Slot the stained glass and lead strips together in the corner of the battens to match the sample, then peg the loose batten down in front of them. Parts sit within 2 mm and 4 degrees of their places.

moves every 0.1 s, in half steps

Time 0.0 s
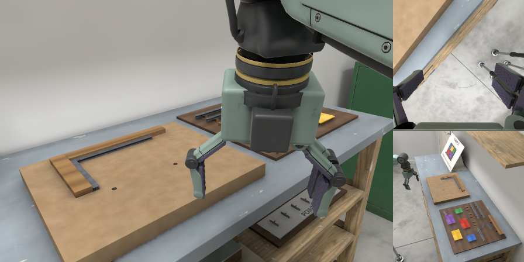C523 R516550320499598517599503487120e546515227

hold
B501498499
B505492498
B510485495
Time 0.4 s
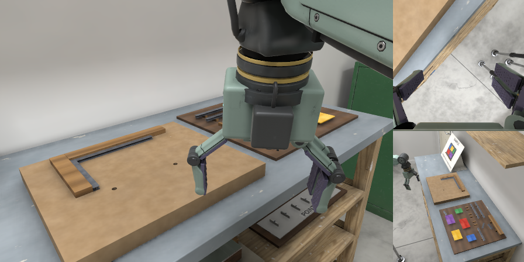C523 R517550323500598518599503486120e546515229

B515478493
B518472491
B521467489
B523464488
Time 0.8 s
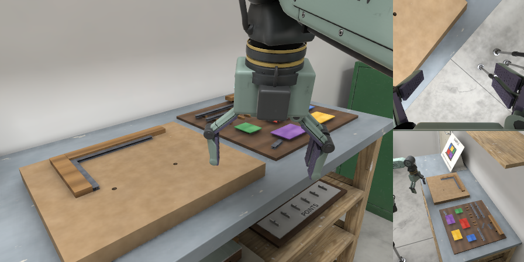C523 R522550341500598518599503483120e548515245

B525462488
B525461488
B524462488
B521466489
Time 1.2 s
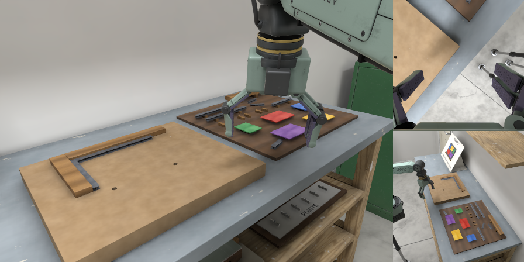C523 R530550365501598517598503480120e553515268

B519470490
B516476492
B512482494
B508489496
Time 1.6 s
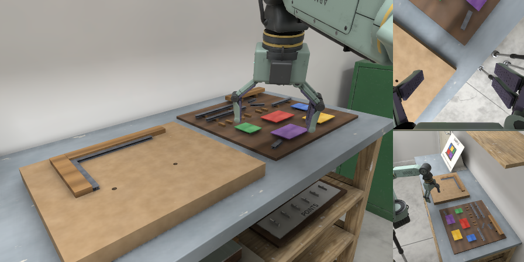C523 R535550379501599517597503477120e556515283

hold
hold
hold
hold
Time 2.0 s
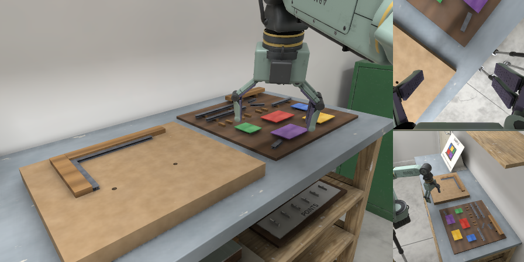C523 R535550379501598517597503477120e556515284

hold
hold
R501500503500500500460
R509502517500494500460
R520502534499488502460
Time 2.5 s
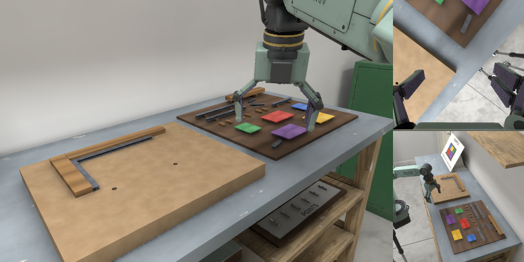C523 R536550380501598517597503478117e556514285

R533504555499484506460
R543504570501478510460e461472549
R550504579504474514464e436496565
R551506581506472515500e426500582
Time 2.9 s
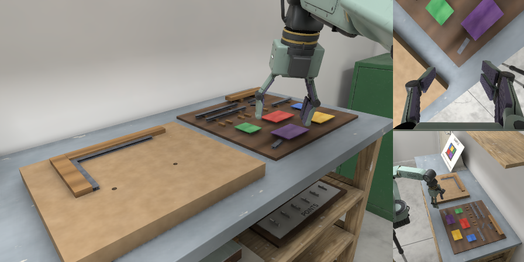C523 R545551395491598517599510495080e547508296

R551506584509472512500e426502594
R552506587514474508500e430504603
R553506589516474500500e439504608
R553506589515474490500e451502608
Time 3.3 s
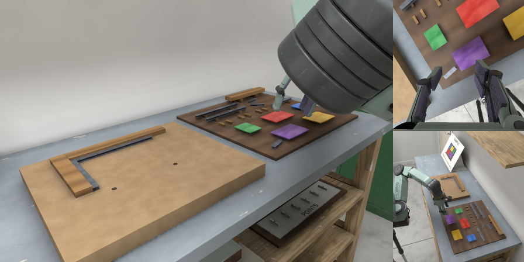C523 R555552412481596521598516514062e532508319

R549506588512474486500e458510612
R549504588512474486500e461520618
R549506588512474486500e474516612
R549506588511474485500e484516610
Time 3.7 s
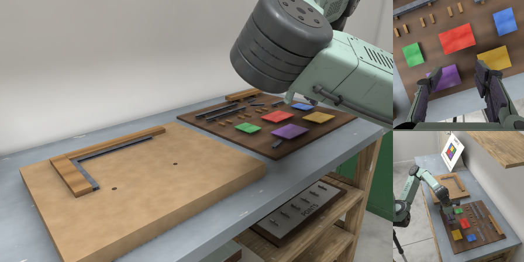C523 R566554431485595526594505535062e525510345

R549506588511476485500e492518608
R548506587511476485500e503504596
R545506583508476486500e514490586
R539506570507480488500e512506576
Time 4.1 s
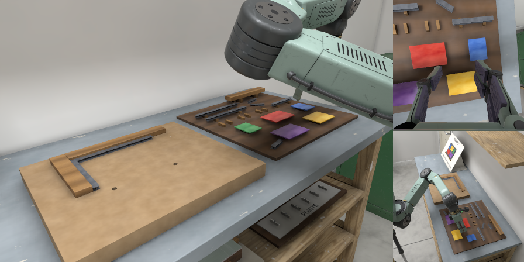C523 R579555453491595530584491554062e525510367

R530504553505484491500e504528566
R519504536504490493500e503522543
R508502518504494497500e502508517
R503500504503498499500e501502503
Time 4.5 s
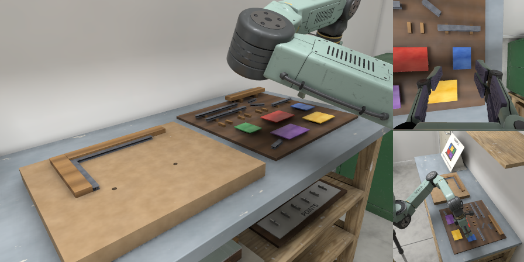C523 R584556461492594532578486561062e526514378

R500500500
hold
R499502502498500499500
R500512509488500498500
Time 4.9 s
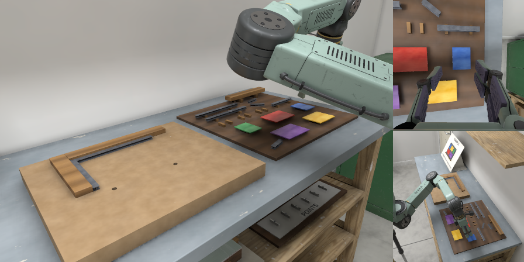C523 R584556461493594532578485561062e526514377

R500524521478500494500
R500532528472500493500
R500536528467500493500
R501534523469500494500
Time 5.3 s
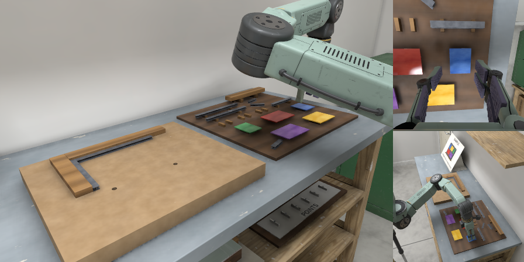C523 R584563467498599511578495563062e530516389

R500528516477500496500
R499524506488500498500
R499522502
R500514500
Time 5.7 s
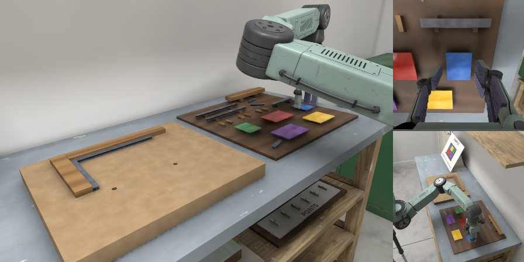C523 R583568469500600500578500563062e532518395

R500506500
hold
hold
hold
R500500500500500500476
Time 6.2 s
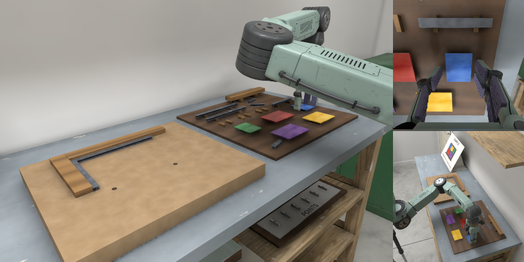C523 R583569469500600500578500563062e532519395

hold
hold
hold
hold
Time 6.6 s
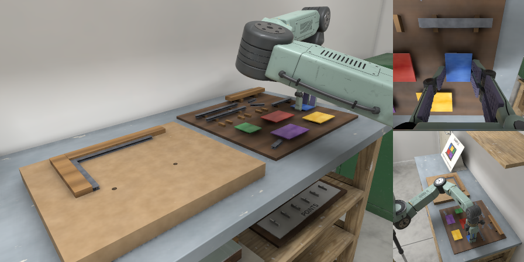C523 R583569469500600500578500563048e532519395

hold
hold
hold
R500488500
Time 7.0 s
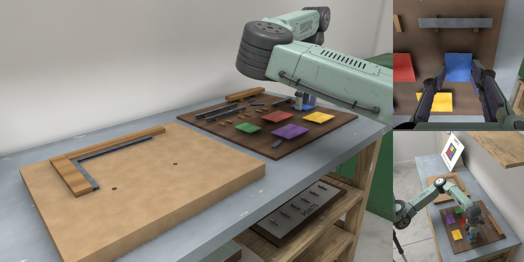C523 R583569469500600500578500563047e532519395

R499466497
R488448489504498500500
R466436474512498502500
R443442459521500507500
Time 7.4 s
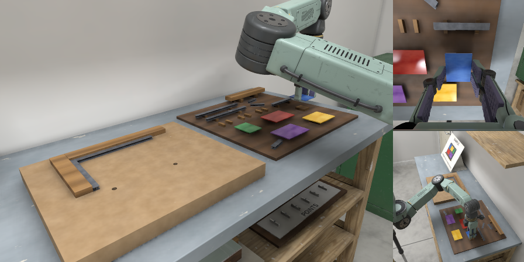C523 R580559466499600505577498563048e531514389

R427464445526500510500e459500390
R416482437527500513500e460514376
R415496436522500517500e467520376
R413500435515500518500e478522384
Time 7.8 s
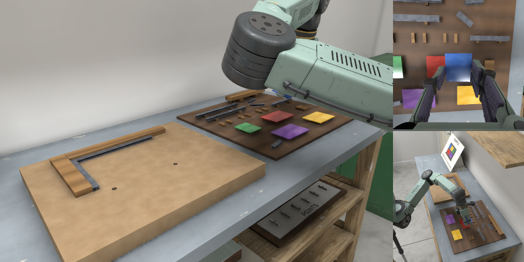C523 R562554453489596525578493562047e523515363

R413500435507498513500
R410500436499498511500
R411500438495498509500
R409500437492498509500
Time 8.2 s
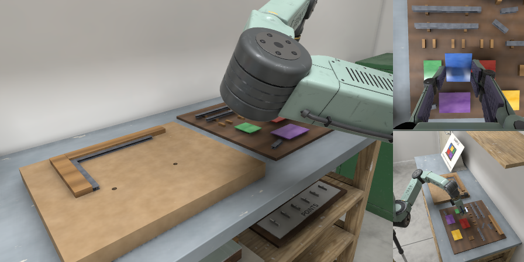C523 R543554438480594527578498563047e521520342

R409502437493498508500
R409502437493498508500
R410500436492498507500
R412500437492498507500e513518445
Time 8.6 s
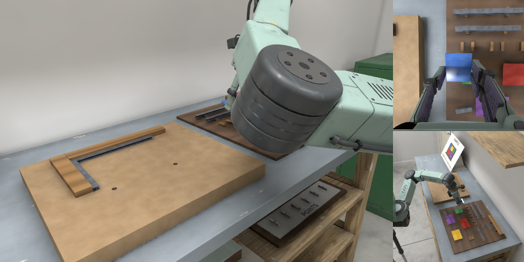C523 R525554426475594523577505563047e524523326

R411500438493498508500
R411500438493498508500
R411500438493498508500
R411498438493498508500
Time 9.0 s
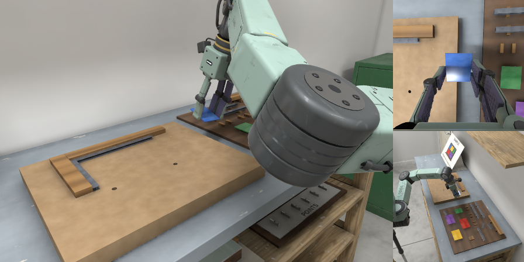C523 R503554410470594517576513564047e527527315

R410498436493498505500
R410500436493498505500
R409502437494498506500
R409502437494498506500
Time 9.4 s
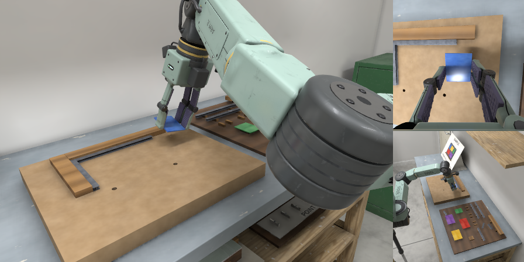C523 R483554396467594512575518564047e530528309

R411502438494498506500
R414504440494498506500
R418506442494500506500e500512496
R431506452497500505500e499510497
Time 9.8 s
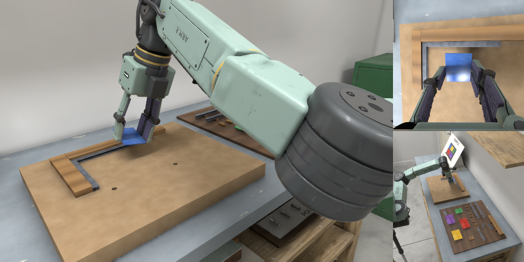C523 R464555383464593508574523564047e531529307

R453506469498498503500e502504497
R471502482
R488500493499500502500
hold
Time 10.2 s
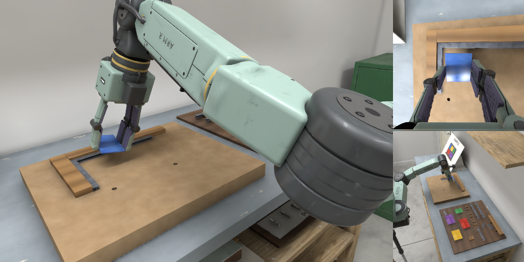C523 R456556378463593506573525564047e531530307

hold
hold
R496506503499500490500
R490512501497500480500
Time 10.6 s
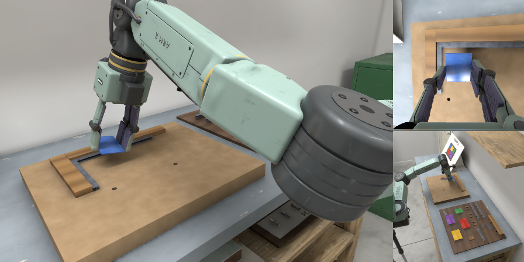C523 R456556378467594506574522564047e531530308

R485516503494500474500
R483518502493500471500
R485518503495500472500e477482558
R487518502495498472500e481478558
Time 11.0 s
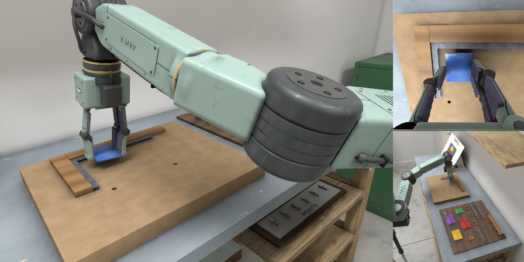C523 R452561378489599502577507563047e525527319

R493514501495498476500e489480549
R496512500495500484500e494486536
R497516501498500492500e497494517
R499518502e498500503
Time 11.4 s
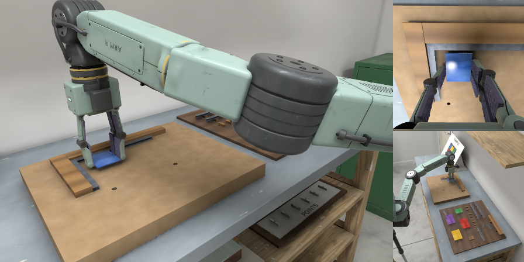C523 R451564378500600500577500563047e523524328

R496512503e499500502
R494504506e498498508
R492500509
R493500508
